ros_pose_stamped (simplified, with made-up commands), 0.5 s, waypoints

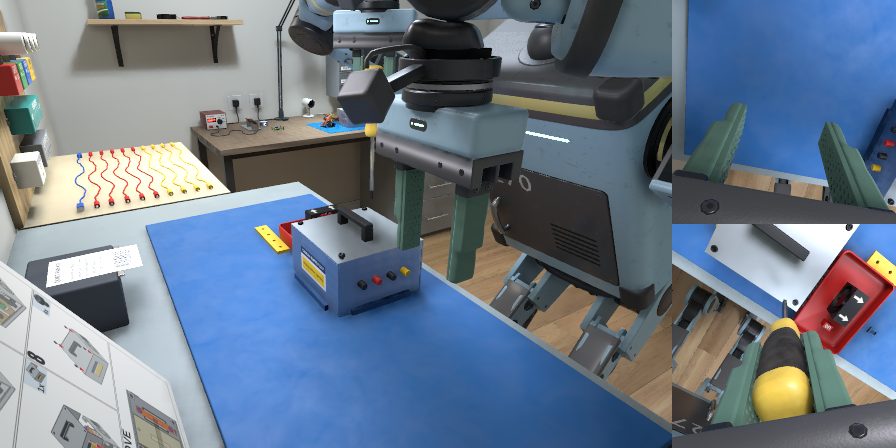R 404 -84 274, 2 2 -100, 73 -69 0, 29. L 545 219 199, 0 0 -100, -1 -100 0, 55. Base. Camera 773 461 365, -44 -80 -40, -87 49 -1
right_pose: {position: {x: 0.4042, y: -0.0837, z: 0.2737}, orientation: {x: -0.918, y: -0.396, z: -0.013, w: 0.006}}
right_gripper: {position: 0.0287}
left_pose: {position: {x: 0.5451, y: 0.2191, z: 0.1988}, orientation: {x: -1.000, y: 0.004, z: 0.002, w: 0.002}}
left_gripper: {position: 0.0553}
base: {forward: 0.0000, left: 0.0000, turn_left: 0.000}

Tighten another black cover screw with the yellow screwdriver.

right_pose: {position: {x: 0.4040, y: -0.0419, z: 0.2805}, orientation: {x: -0.586, y: -0.810, z: -0.008, w: 0.011}}
right_gripper: {position: 0.0000}
left_pose: {position: {x: 0.5453, y: 0.2192, z: 0.1986}, orientation: {x: -1.000, y: 0.005, z: 0.002, w: 0.001}}
base: {forward: 0.0000, left: -0.0001, turn_left: 0.000}
